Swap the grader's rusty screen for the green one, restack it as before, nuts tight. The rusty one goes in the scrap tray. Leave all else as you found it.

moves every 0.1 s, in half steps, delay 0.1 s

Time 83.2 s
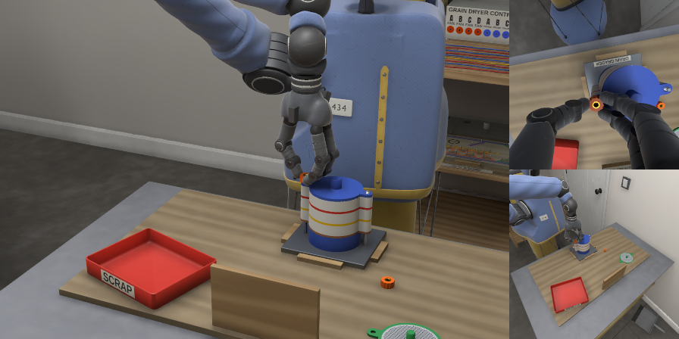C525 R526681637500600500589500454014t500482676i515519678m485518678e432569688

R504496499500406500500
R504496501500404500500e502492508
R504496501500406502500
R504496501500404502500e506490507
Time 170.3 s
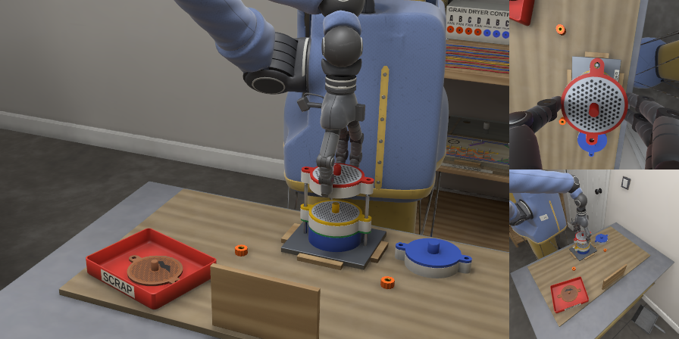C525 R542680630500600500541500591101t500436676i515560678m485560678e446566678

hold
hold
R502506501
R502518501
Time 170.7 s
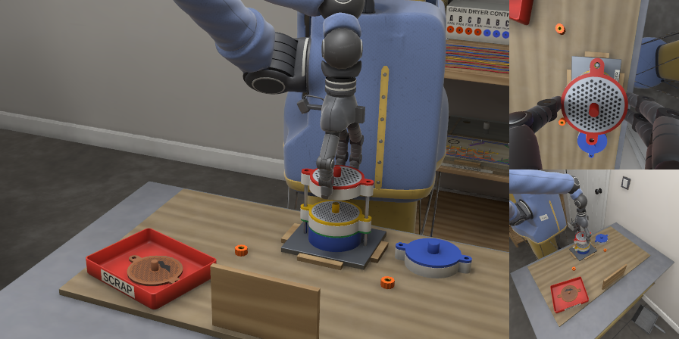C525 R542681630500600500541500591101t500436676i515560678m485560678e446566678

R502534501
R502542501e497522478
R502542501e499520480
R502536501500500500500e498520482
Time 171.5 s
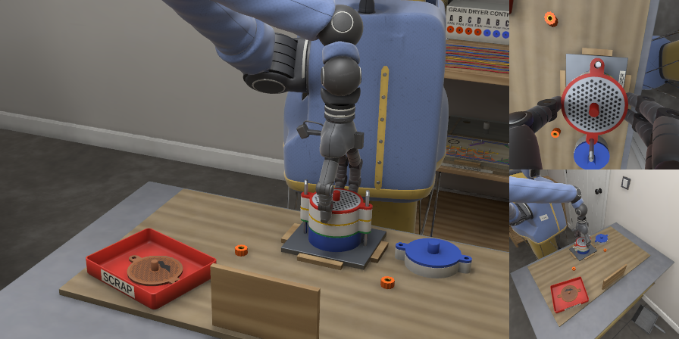C525 R542694630500600500541500591101t500436676i515560678m485560678e447572671

hold
R502500501t500513500i500490500m500489500
R502502501t500504500i500497500m500496500
Rt500499500i500501500m500501500
Rt500498500i500502500m500502500
Rt500497500i500503500m500503500
Rt500496500i500504500m500504500
Rt500491500i500510500m500510500
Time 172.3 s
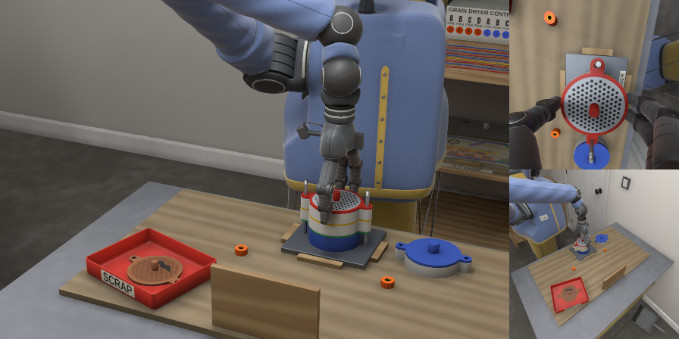C525 R542695630500600500541500591106t500434676i515563678m485562678e446572671

Rt500494500i500508500
Rm500506500
hold
R502494501
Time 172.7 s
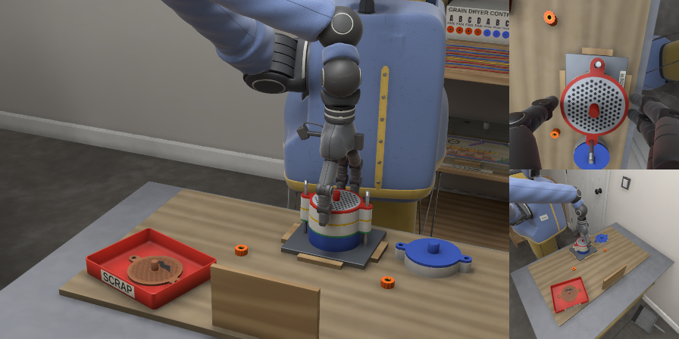C525 R542695630500600500541500591122t500427676i515571678m485571678e446572671

R502482501
R506470501
R521464495
R544468485e537484491
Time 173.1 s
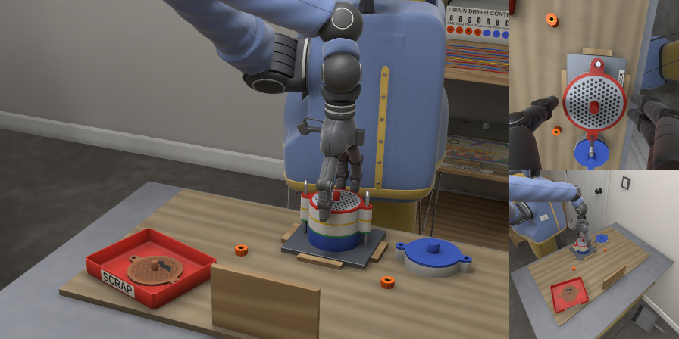C525 R543690630500600500541500591122t500427676i515571678m485571678e448570672

R572486473e564490468
R592502463e581500450
R601514459e589508444
R600520462e587516444
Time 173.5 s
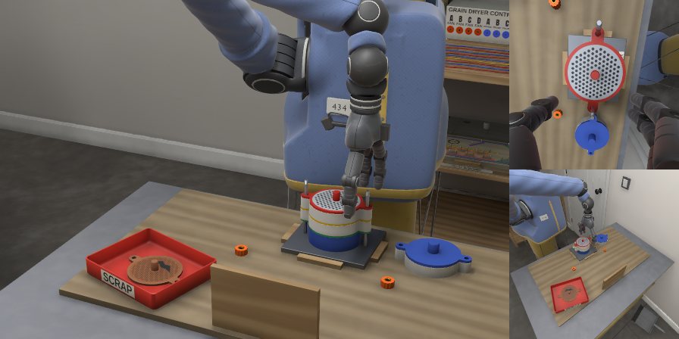C525 R559689623499600500541500591122t500427676i515571678m485571678e466569663

R600528464e588522446
R594532465e584526449
R587536467e579530452
R572536472e565530462
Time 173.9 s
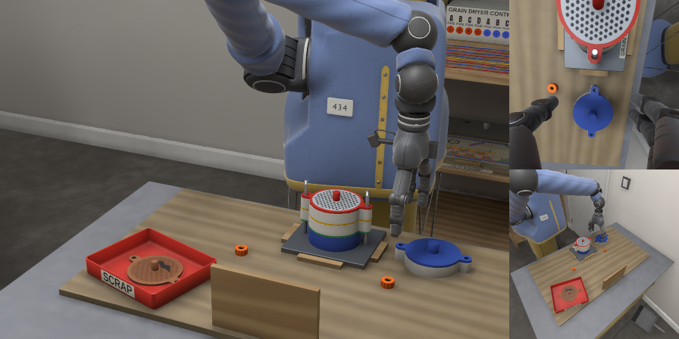C525 R580695614499600500541500591122t500427676i515571678m485571678e486573652

R545530483e539526472
R523520492e517518484
R508510498
R504502501
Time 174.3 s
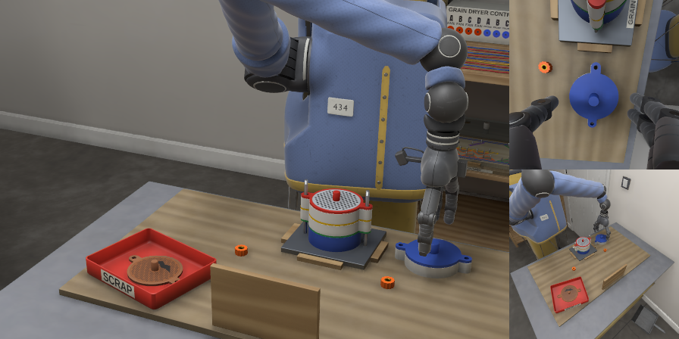C525 R589702611499600500541500591122t500427676i515571678m485571678e493577648

hold
hold
R502506501
R502516501
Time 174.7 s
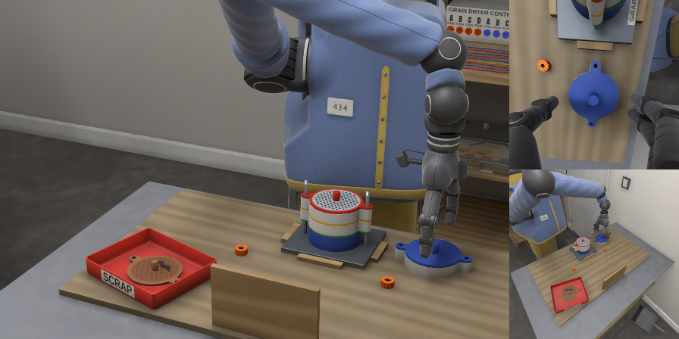C525 R589702611500600500541500591122t500427676i515571678m485571678e492577648

R502526501
R502532501
R502532501
R502528501
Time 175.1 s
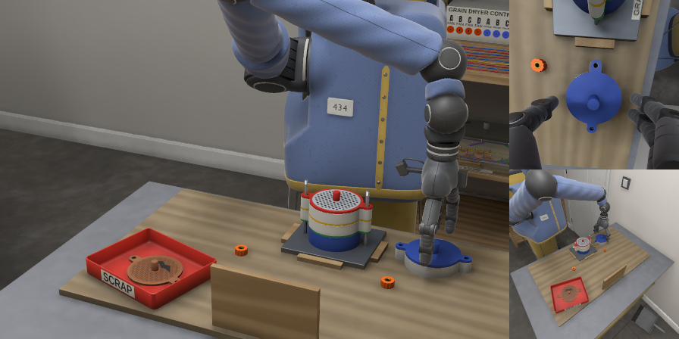C525 R589708611500600500541500591122t500427676i515571678m485571678e493582645

R500522502
R500518502
hold
R502502501
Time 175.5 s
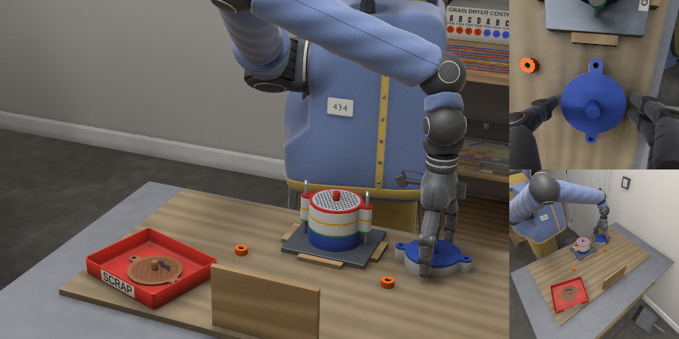C525 R589713611500600500541500591122t500427676i515571678m485571678e493584643

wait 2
Rt500508500i500495500m500496500
Rt500509500m500495500
Ri500495500m500495500
Rt500502500i500495500m500495500
